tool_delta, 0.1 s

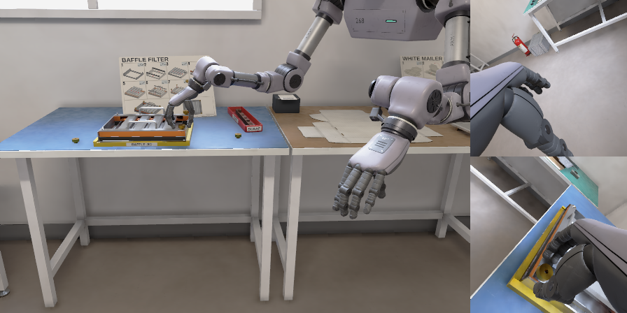R -194 372 1355, 0 100 0, -99 0 -13, 40, tips 15 19 125, 23 74 125, 5 74 126, -13 74 122, -34 75 109. L 253 340 686, 0 100 0, 84 0 54, 96, tips 15 12 123, 26 -105 124, 5 -106 125, -16 -106 122, -40 -102 103. Base. Camera 1225, 0 34 94, 100 -1 0

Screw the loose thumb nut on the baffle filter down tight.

R500500500500500500498t500502500i500498500m500498500r500499500l500498500 L500500500 B500500500
